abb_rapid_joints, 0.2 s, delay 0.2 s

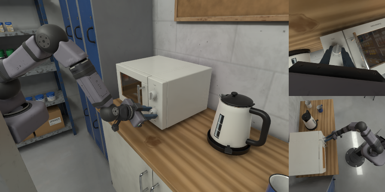R joints 88 50 106 -69 -53 54, 286 -534 1000, 77 -47 -43, 63 63 44, 39. Torso joints 903. Camera -438 -641 1437, 89 17 -42, 17 -98 -4
MoveAbsJ [87.7,50.3,106.0,-69.1,-53.4,54.0], vmax, fine, tool0;
g_MoveTo 38.5;
Set_torso [903.2];

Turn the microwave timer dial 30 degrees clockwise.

MoveAbsJ [87.8,50.3,105.8,-69.4,-53.5,54.4], vmax, fine, tool0;
g_MoveTo 24.0;
